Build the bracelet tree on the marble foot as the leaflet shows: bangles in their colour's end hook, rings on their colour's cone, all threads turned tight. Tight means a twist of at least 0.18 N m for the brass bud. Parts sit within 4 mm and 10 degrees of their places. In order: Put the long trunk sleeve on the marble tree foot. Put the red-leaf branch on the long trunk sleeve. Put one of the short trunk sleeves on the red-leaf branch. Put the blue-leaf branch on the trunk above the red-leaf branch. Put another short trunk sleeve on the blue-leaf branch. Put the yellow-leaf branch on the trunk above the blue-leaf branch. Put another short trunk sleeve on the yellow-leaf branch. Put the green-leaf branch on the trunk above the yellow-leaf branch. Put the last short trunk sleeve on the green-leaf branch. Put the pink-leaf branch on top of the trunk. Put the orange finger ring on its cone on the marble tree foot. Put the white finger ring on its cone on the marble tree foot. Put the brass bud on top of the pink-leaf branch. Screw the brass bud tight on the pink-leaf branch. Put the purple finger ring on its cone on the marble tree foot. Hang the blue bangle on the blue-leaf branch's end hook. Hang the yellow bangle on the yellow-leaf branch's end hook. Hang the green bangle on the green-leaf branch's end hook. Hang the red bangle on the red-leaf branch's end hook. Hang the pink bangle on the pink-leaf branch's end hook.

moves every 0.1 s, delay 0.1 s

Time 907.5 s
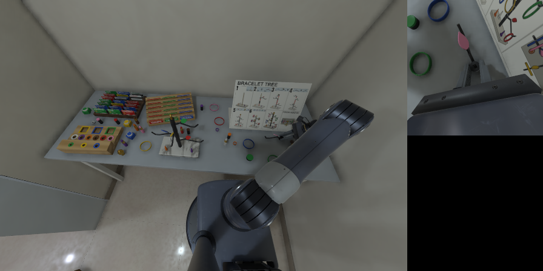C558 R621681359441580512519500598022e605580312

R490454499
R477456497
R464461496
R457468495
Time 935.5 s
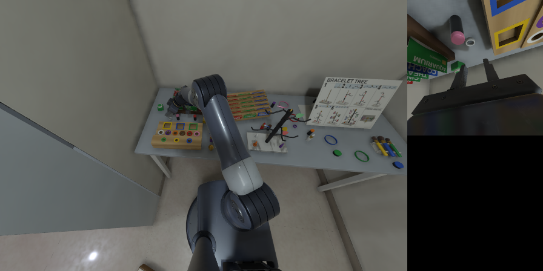C558 R441671402437577511482500402040e506573335

R503514498
R504521497
R503522497
R503522498
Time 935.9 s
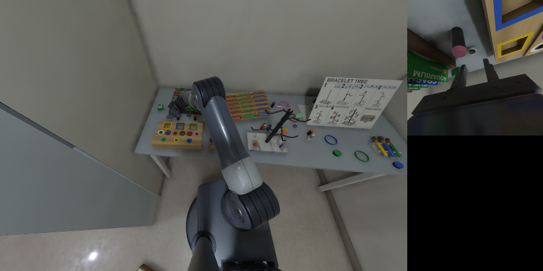C558 R442678402437577511482500402040e505576337

R501516499
R501509499
hold
hold
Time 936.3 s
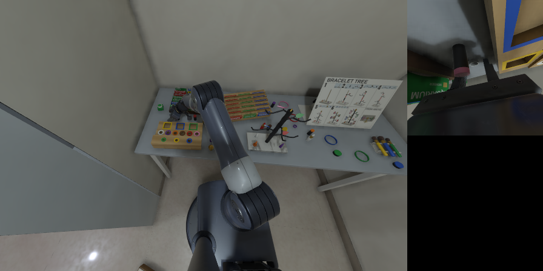C558 R442684402437577511482500402040e505581338

R501499499500500500478
hold
hold
hold
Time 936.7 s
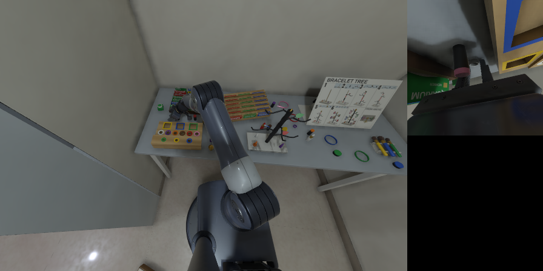C558 R442684402437577511482500402023e505581339

hold
hold
R501498499501500500494
hold
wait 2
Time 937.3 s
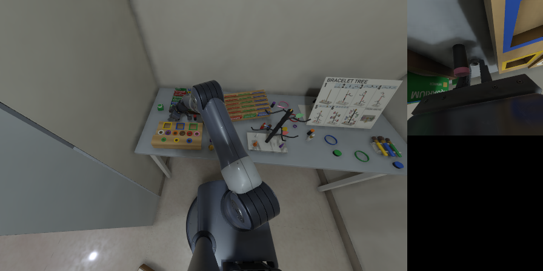C558 R442684402437577512482500402022e505581338

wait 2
R501487499
R502475499500499500500
R509466496500496500500
R517464493499491500500
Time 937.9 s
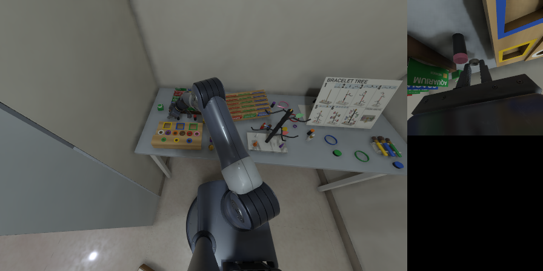C558 R444675401437577510484501401022e507575336

R525472491499486500500
R532485489500483500500
R535490488500482500500
R536490487500481500500
